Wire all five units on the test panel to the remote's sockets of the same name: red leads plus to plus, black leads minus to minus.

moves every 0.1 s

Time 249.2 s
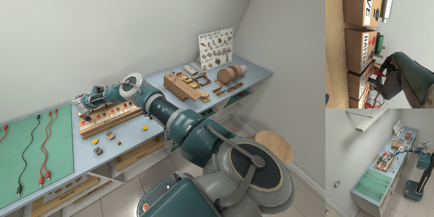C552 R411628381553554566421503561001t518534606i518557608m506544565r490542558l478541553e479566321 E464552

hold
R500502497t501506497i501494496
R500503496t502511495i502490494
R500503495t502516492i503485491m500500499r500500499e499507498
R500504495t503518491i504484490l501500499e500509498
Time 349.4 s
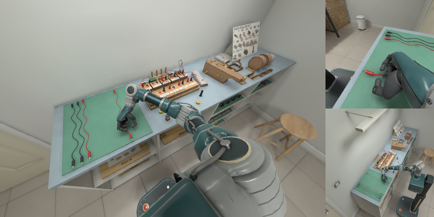C552 R453641324527584453413500451012t518527606i518566607m506543574r490540566l479539559e531608322 E464552

hold
hold
R501503493
R503507486500501500500
R505511482500502500500
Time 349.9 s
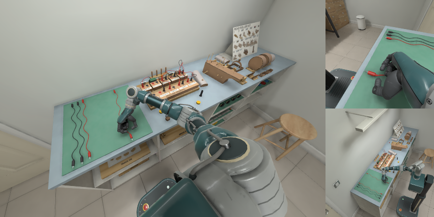C552 R454643320527584453413500452012t518527606i518566607m506543574r490540566l479539559e532609321 E464552

R504512482
R502511486500501500500
R501510492
R501511496
R500510497
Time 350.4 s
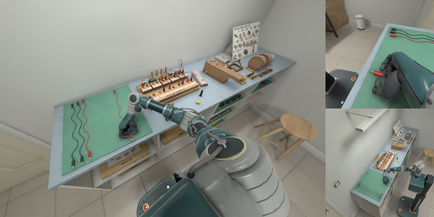C552 R455649316526584452412500453012t518527606i518566607m506543574r490540566l479539559e535612318 E464552

R500506498
hold
Rt499501501
Ri499500501
Rt499502501i500498501
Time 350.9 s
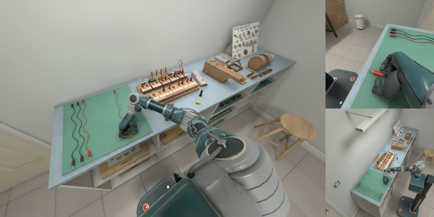C552 R454649316525584453412500453011t518528606i518566607m506543574r490540566l479539559e535612318 E464552

Rt499505501i500496501
R501506498i500496501
Ri500495500
Ri500495500
Rt498502500
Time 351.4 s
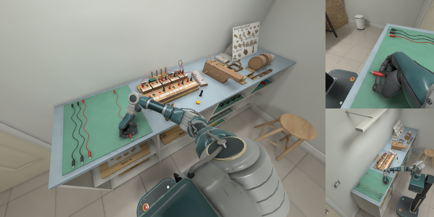C552 R454649316525584453412499453004t519532606i518560607m506543574r490540566l479539559e535612318 E464552

Rt498502500i500496501
Rt498503500i500496501
Rt498504500i500496501
Rt499501499i500499499
Rt499504498i501496498m500500498r500500498l500500498
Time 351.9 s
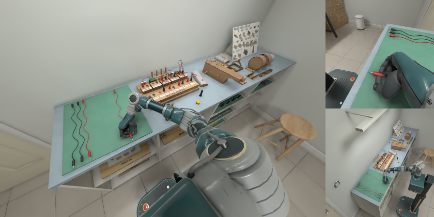C552 R454649316525584452412499453001t519534606i519557607m506543574r490540566l479539559e535612318 E464552

Rt499507497i501493497m500500497r500500497
Ri501493497m500500497l501500497
Rt499507497m500500497r500500497
Rm500500497r500500497l501501497
Ri501493497m500500497r500500497
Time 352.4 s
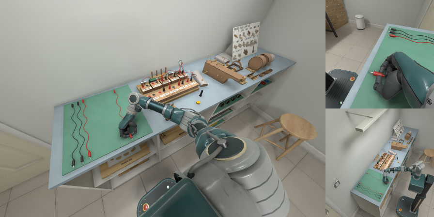C552 R454649316525584453412499453000t519535605i519556607m507543569r490541562l479540555e535612318 E464552

Rm500500497r500500497l500500498
R502505498m500500497r500500497l500500498
R502502498
R502497498m500500497r500501497l500501498
R502490497
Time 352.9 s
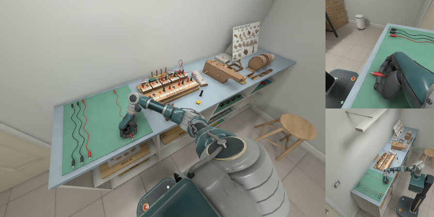C552 R455648316526584452412500453000t518535606i519556607m507544564r490541557l479540552e535612318 E464552

R502481496501500501500i501494497m500501498l500501499
R502465495507499504500t500504498i501496498r499501499l500501499
R503451494512498508500t500503499i500497499m500501500r499502500l500501500
R503444493513498509500m500500501r500501500l500500501
R504445492513498509500t501505498i501496498
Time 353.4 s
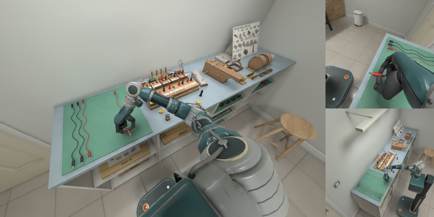C552 R456626314517593468413499450001t518534606i519556608m507544564r490543557l478541552e541608322 E464552

R504445492513498509500i501495498
R504445492514498509500t500506497i501494497m500501499l500500499
R504446492514497509500t500507497i501493497l500501499
R504446492513497509500t500508496i501493496r500501499
R504446492513498509500
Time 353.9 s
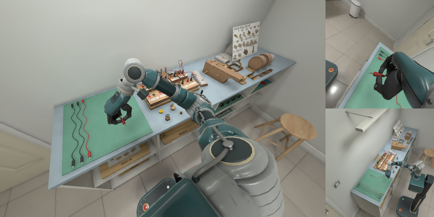C552 R458596311501600494416497446001t518535606i519556608m507545563r490543556l478542551e542598329 E464552

R503447493513498509500
R501448497513498509500t500506497i501495497
R499450501513498509500t500505498i501496498
R495455509514498509500t500504498
R491462516514497509500m500499501r500499501l501499501
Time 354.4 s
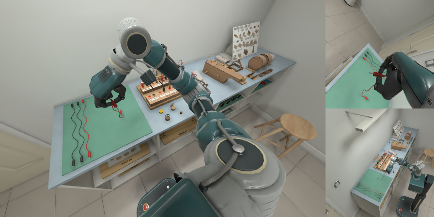C552 R456570314483597519418497442001t518534606i519556608m507545563r490543556l478542551e536583336 E464552

R485470526514497509500i500497498m500499502
R481477534514498509500l501499501
R478484540514498509500i501496498
R477487542513498510500t501505498i501495498
R477488543513498510500t501506497i501494497m500501499l500501500
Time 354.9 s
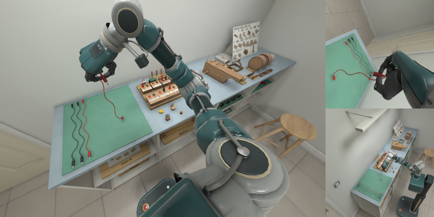C552 R445559336466585540421498438001t518534606i519556608m507544565r490542557l479541552e532577338 E464552

R477489543514498509500t501507497r499501499l500501499
R476489543514498509500i501493496
R477489540513498509500t501508496m500500499
R486493525508499506500
hold
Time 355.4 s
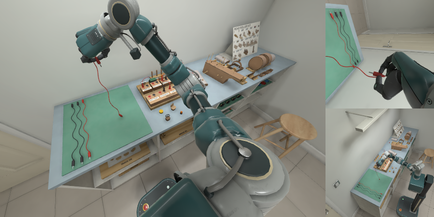C552 R435554355455571554424500436001t518535606i519556608m507545563r490543556l478542551e528576338 E464552

Rt500507497i501494497
R500500498501500500500t500504498i501496498
Ri501497498
Rm500500501r500499501l500500501
Rm500499502
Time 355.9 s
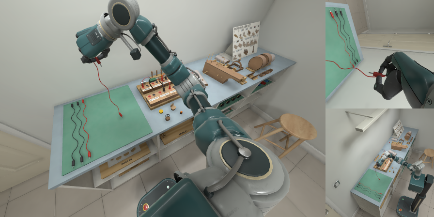C552 R435554355455571554424500436001t518535606i519556608m507545564r490542557l478542552e528576338 E464552

Rl501499501
R500499497
hold
R499500497
hold
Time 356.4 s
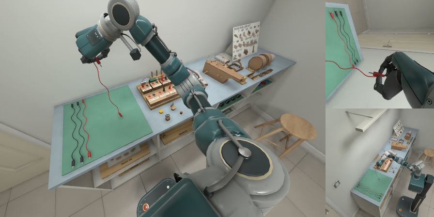C552 R435554355455571554424500436001t518535606i519556608m507544565r490542557l479541552e528576338 E464552

hold
hold
hold
R500488498499501499500
R500476498498502498500
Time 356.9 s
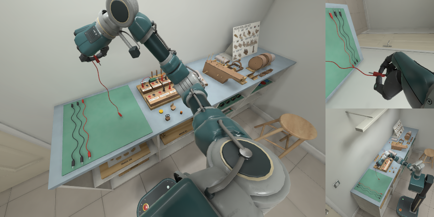C552 R435551355456572554423500436001t518535606i519556608m507544565r490542557l479541552e527575338 E464552

R500471497497502498500
R500473496497502498500
R504480490497502498500
R509487483498502498500
R513484478498502498500
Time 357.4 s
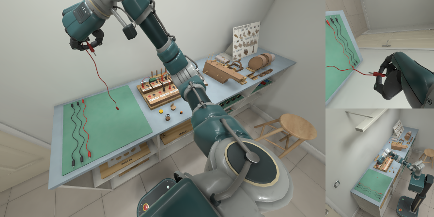C552 R438540350460576552421500439001t518535606i519556608m507544565r490542557l479541552e523565340 E464552

R514477476497502497500
R513478477497502497500
R511485478497502498500
R513499476497502498500
R516512473497502498500
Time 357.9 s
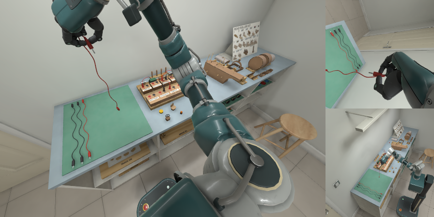C552 R445534338466580549418500442001t518535606i519556608m507544565r490542557l479541552e523559341 E464552

R516521473499504498500i500496498
R514525476501506499500t500505498i500495498
R512525486502508500500m500501499r500501499l500501499
R511525499503510500500t500507497i501494497m500501498
R509527509504510500500i502493496
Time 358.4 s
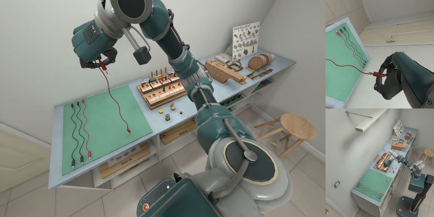C552 R453548332474579556411502455001t517535606i519556608m507545563r490543557l478542551e532567341 E464552

R506531514504510500500t501508496r500500499
R503534518504510500500t501507497i501494497
R501534523505511500500t501504498i500496498
R505531529505511500500m500500501
R511527534505510500500r500500501l500500501
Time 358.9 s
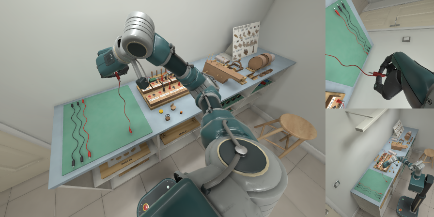C552 R456565346486574566404505473001t518535606i519556608m507545563r490543556l478542551e543577337 E464552

R515525537505510501500
R516525538505510501500
R516525538505511500500t500504498m500499501
R517525537505511500500
R522527533505510501500
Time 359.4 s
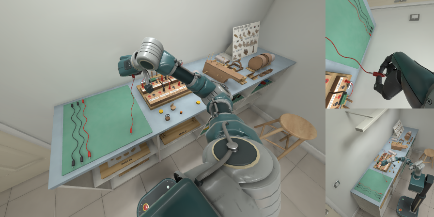C552 R465579367499568574400506493001t518535606i519556608m507544565r490543557l478542552e558584332 E464552

R527530528505510501500t500505498i500495498m500501499
R531532525504511500500i500496498r500500499l501500499
R531533525504511500500t500504498l501500500
R528536524505510501500m500500501r500499500
R526538522505510501500m500499501r500500501l500499501
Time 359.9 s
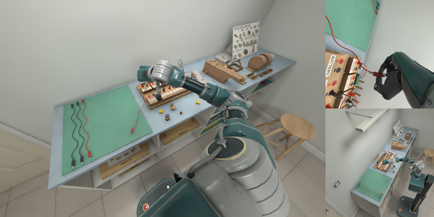C552 R482597382513562578401504513001t518535606i519556608m507545564r490542557l478542552e574587323 E464552

R523539521505511500500
R521539520505511500500
R517532517505510500500
R515522514505510500500t501505498
R512518511505511500500t501506497i501495497m500501499r500500499l501501499
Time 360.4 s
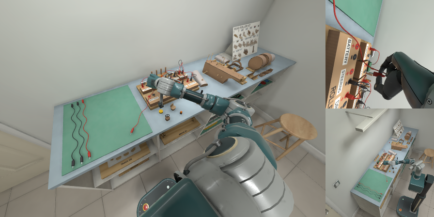C552 R493614392528555579405502532001t518535606i519556608m507544565r490542558l478541552e577593317 E464552

R509520510504510500500t501504498i501497498
R507523509503506500500t500504498i501496498
R505523507m500499501l500500501
R503514503r500500501
R501504499
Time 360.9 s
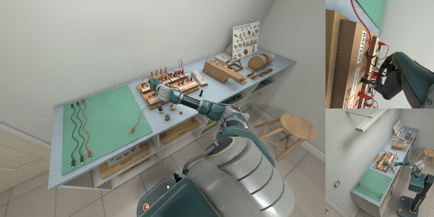C552 R496624396534552578408501539001t518535606i519556608m507544565r490542558l478542552e575599314 E464552

hold
hold
hold
hold
R500499500
